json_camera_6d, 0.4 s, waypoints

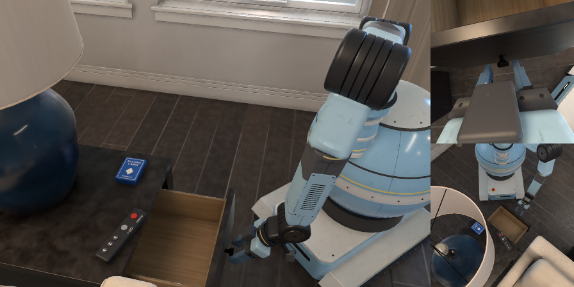R 59 307 1104, -61 50 61, 20 -65 73, 46. Camera 1520, 0 -74 -67
{"arm": {"position": [0.059, 0.307, 1.104], "rotation": [-0.769, -0.566, -0.298, 0.199, -0.653, 0.730], "gripper": 0.046}}

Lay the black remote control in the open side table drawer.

{"arm": {"position": [0.069, 0.237, 1.036], "rotation": [-0.799, -0.434, -0.416, -0.024, -0.669, 0.743], "gripper": 0.094}}
